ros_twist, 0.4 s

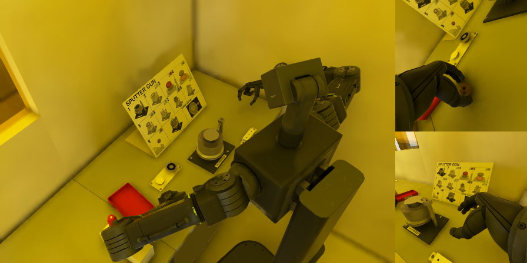R 470 -330 181, -17 67 -72, 93 35 10, 42, tips 13 12 104, 20 67 105, 5 67 105, -8 34 56, -18 33 50. L 349 205 21, 0 0 -100, -98 18 0, 41, tips 13 -12 104, 20 -66 105, 5 -66 105, -8 -34 55, -18 -33 50. Base. Camera -237 588 1249, 50 -44 -75, -66 -75 0

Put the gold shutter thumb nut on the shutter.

right_twist: {linear: {x: 0.000, y: 0.000, z: 0.000}, angular: {x: 0.00, y: 0.00, z: 0.00}}
right_gripper: {position: 0.042}
right_thumb: {thumb_x: 0.000, thumb_y: 0.000, thumb_z: 0.000}
right_index: {index_x: 0.000, index_y: 0.000, index_z: 0.000}
right_middle: {middle_x: 0.000, middle_y: 0.000, middle_z: 0.000}
right_ring: {ring_x: 0.000, ring_y: 0.000, ring_z: 0.000}
right_little: {little_x: 0.000, little_y: 0.000, little_z: 0.000}
left_twist: {linear: {x: 0.000, y: 0.000, z: -0.006}, angular: {x: 0.00, y: 0.00, z: 0.00}}
left_gripper: {position: 0.035}
left_thumb: {thumb_x: 0.000, thumb_y: -0.013, thumb_z: 0.000}
left_index: {index_x: 0.000, index_y: 0.010, index_z: 0.000}
left_middle: {middle_x: 0.000, middle_y: 0.009, middle_z: 0.000}
left_ring: {ring_x: 0.000, ring_y: 0.000, ring_z: 0.000}
left_little: {little_x: 0.000, little_y: 0.000, little_z: 0.000}
cmd_vel: {linear: {x: 0.000, y: 0.000}, angular: {z: 0.000}}
